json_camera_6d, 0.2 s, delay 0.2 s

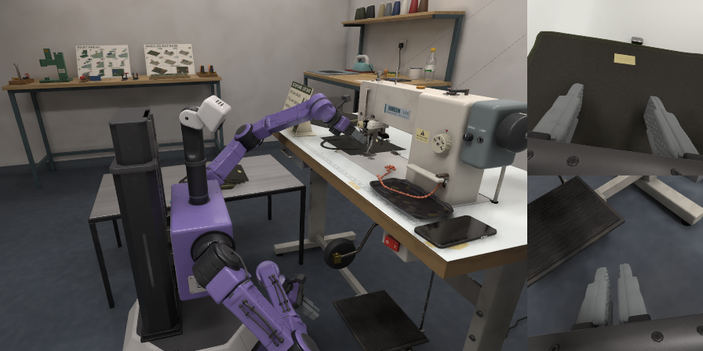R 172 471 1125, 75 65 8, -23 37 -90, 13. L 362 -147 1264, 78 48 40, 24 37 -90, 70. Base. Camera 1127, -1 -93 -38
{"right": {"position": [0.172, 0.471, 1.125], "rotation": [0.616, -0.662, -0.427, -0.229, 0.369, -0.901], "gripper": 0.013}, "left": {"position": [0.362, -0.147, 1.264], "rotation": [0.580, -0.797, -0.171, 0.239, 0.367, -0.899], "gripper": 0.070}, "base": [0.000, 0.000, 0.000]}

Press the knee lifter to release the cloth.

{"right": {"position": [0.171, 0.431, 1.109], "rotation": [0.617, -0.661, -0.427, -0.229, 0.368, -0.901], "gripper": 0.013}, "left": {"position": [0.364, -0.143, 1.266], "rotation": [0.586, -0.793, -0.165, 0.237, 0.363, -0.901], "gripper": 0.070}, "base": [0.000, 0.000, 0.000]}
